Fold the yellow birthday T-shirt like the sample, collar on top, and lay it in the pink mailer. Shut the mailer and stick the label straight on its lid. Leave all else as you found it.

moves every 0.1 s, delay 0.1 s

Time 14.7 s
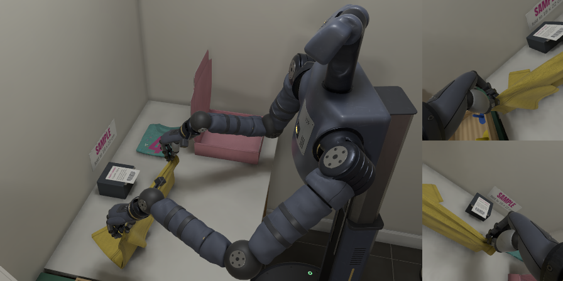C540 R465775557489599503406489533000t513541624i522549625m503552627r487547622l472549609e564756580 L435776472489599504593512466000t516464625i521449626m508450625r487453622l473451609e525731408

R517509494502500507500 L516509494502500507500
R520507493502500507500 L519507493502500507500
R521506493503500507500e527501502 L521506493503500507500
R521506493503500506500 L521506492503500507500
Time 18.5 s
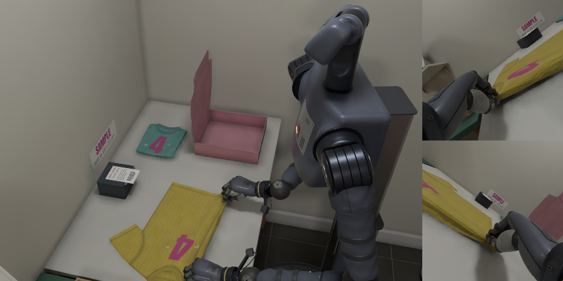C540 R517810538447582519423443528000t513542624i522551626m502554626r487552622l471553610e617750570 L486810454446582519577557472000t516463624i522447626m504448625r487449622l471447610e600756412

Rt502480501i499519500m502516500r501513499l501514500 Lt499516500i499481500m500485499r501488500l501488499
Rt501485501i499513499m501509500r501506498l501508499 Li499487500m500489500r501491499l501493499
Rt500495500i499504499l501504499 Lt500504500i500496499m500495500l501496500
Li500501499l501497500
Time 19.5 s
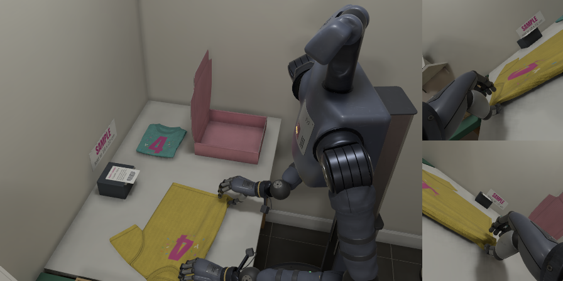C540 R517810538447582519423443528031t515524624i521570625m504570625r487571621l472572609e618750570 L487810454446582519577557472031t515476624i521430625m504430625r487429622l473428609e600756411

R511486496499500499500 L511485495499500499500
R513479495499500497500 L512478495499500497500
R504472499498500494500 L503471499498500494500
R491468503497500491500e506496502 L490467504497500491500
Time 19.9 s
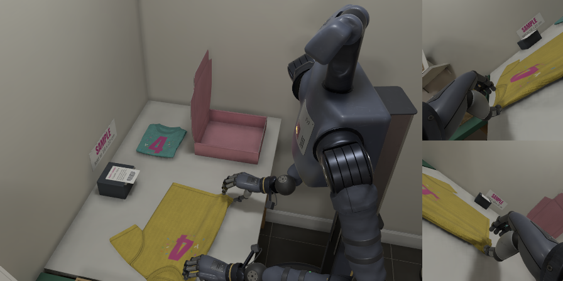C540 R521801537451585518420448529036t515521624i521572625m504573625r487573621l472575609e624747570 L490801453450585518580553472036t515479624i521428625m504428625r487427622l473426609e600750400

R478470507496500489500e493504502 L479471507496500489500
R469477511496500488500 L471478510496500488500
R466487512496500488500 L467487512496501487500e435487486
R467496512495500487500 L466496512495501487500e437490498
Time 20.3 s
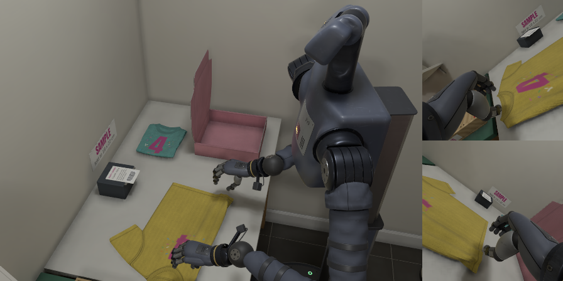C540 R510791541466593513412464532036t515521624i521572625m504573625r487573621l472575609e616751571 L479792457466593513588536469036t515479624i521428625m504428625r487427622l473425609e574744387

R467501513495500487500 L465501512495501487500
R465504513495500487500 L463503515496501487500
R464506514495500487500 L462504515496501487500
R465507514496501487500 L462506515495500487500
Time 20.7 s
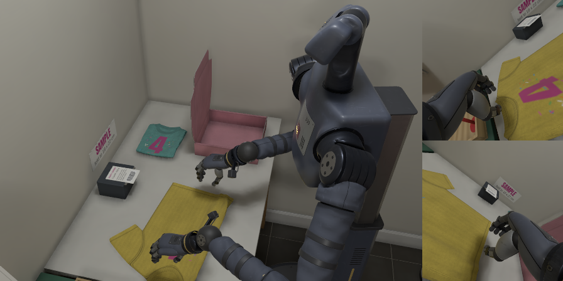C540 R496793546486599505407485534036t515521624i521572625m504573625r487573621l472575609e597757573 L464793462485599506593516466036t515479624i521428625m504428625r487427622l473425609e550741393

R466510513496501490500e456506505 L464509515496500490500
R468514512497500493500 L467513514497501493500
R473517511498500495500 L472517511498500495500
R478518508499500497500 L478517508499500497500
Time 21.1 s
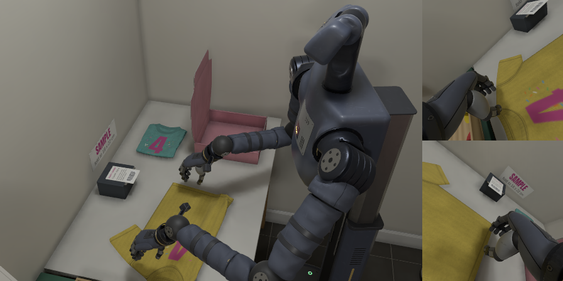C540 R482799552498600501406498535036t515521624i521572625m504573625r487573621l472575609e580759575 L450799468498600501594502465036t515479624i521428625m504428625r487427622l473425609e534739407

R485514505499500498500 L486514505500500498500
R492508503 L492508503
R497503501 L496503501
L499500500
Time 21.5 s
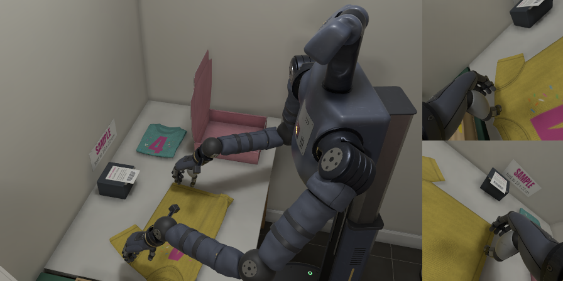C540 R478803553500600500406500535036t515521624i521572625m504573625r487573621l472575609e576759574 L446803469500600501594500465036t515479624i521428625m504428625r487427622l473425609e531739412

R500500500
hold
R500501500t500502500i500498500m500498500r500498500l500498500 L500501499t500499500i500499500r500502500l500502500
R501504500t500506500m500499500 L500504500t500494499i500502500m500501500
R501508499t500502500m500498500 L501508500t500498500m500502500
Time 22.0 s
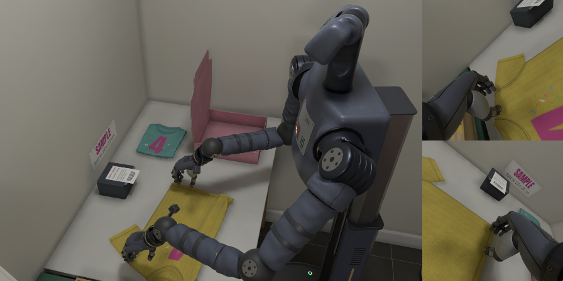C540 R477804553500600500406500535034t515522624i521571625m504572625r487572621l472574609e576759574 L446804469500600501594500465036t515478624i521428625m504428625r487428622l473426609e531739412

R502516499t500506499i500497500 L502516500t500493499i500503500
R502521499t500498500i500499500 L502521500t500502500i500499500m500499500
R502518500i500501500 L502519500i500499500m500501500
R501511500i500501500 L501512499t500503501
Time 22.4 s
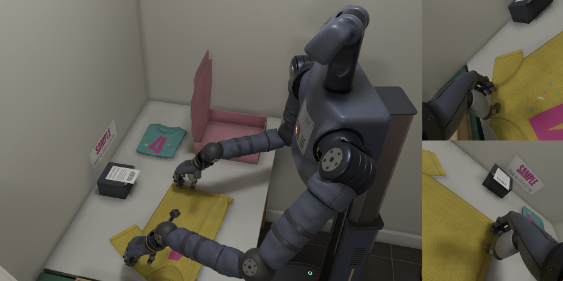C540 R478811553500600500406500535029t515526624i521569625m504570625r487571621l472573609e577760573 L446811469500600501594500465031t515475624i521430625m504429625r487429622l473427609e532741415

R500505499 Lm500501500
R500502499 L500501500i500501500
hold
hold
